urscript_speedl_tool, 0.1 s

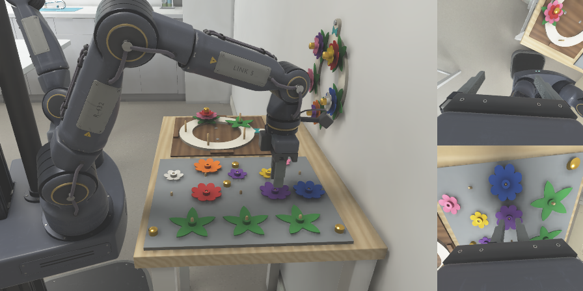R 136 422 649, 0 100 0, 6 0 -100, 23. L -262 221 1136, 0 100 0, 37 0 -93, 110. Base. Camera 473, 1 47 89, 100 -1 0

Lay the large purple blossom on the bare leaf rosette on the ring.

speedl(in_tool([0.000, 0.000, 0.000, 0.00, 0.00, 0.00]), a=5) # right
rq_move(202) # right
speedl(in_tool([0.000, 0.000, 0.000, 0.00, 0.00, 0.00]), a=5) # left
rq_move(0) # left
set_base([0.000, 0.000, 0.00])
